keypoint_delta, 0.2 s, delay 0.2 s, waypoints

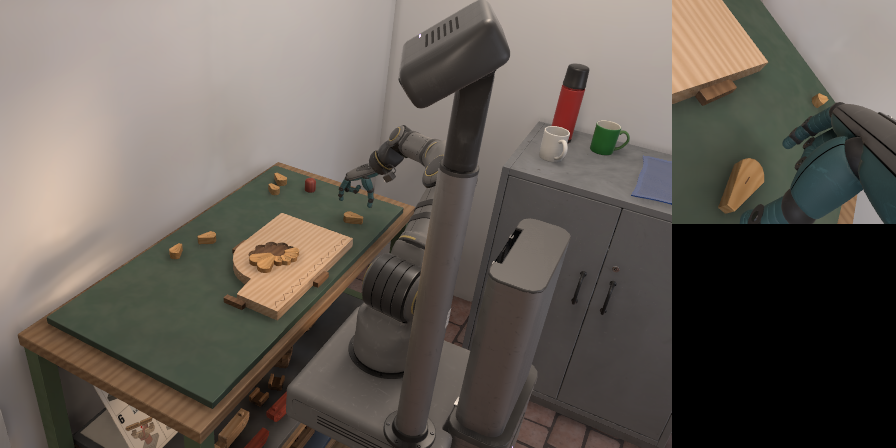R 109 864 1501, 0 100 0, -94 0 34, 44, tips 12 0 104, 12 78 105, 5 36 62. Base. Camera 948, 4 53 85, 100 -7 0

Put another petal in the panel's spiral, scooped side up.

R499522500496501501504501497t500500500i500500500m500500500 B500500500
